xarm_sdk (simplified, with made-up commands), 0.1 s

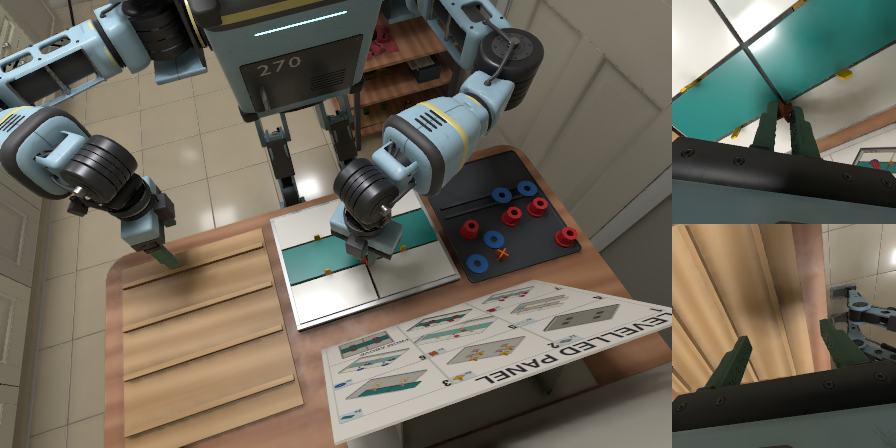R 400 -346 105, 2 1 -100, -100 0 -2, 81. L 525 -8 55, 1 -1 -100, 71 70 0, 16. Base. Camera 811 -108 701, -50 9 -86, 30 95 -7
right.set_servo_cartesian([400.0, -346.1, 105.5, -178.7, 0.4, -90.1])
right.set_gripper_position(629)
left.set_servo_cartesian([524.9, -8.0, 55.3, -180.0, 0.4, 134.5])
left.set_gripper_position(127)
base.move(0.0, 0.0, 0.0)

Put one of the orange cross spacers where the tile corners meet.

left.set_servo_cartesian([523.9, -8.0, 51.2, -180.0, 0.4, 134.5])
left.set_gripper_position(4)
base.move(-0.1, 0.0, 0.0)
